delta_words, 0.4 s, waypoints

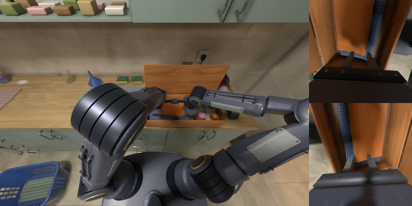R 198 570 368, 0 97 25, 0 -25 97, 39. L 13 569 368, 0 97 25, 0 25 -97, 39. Base. Head 0 53. Camera 651, 0 80 61, 100 0 0

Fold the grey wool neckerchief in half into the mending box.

R left 9 up 40 near 1 tipnear 7 open 14 L left 8 up 39 near 1 tipnear 7 open 14 B500500500
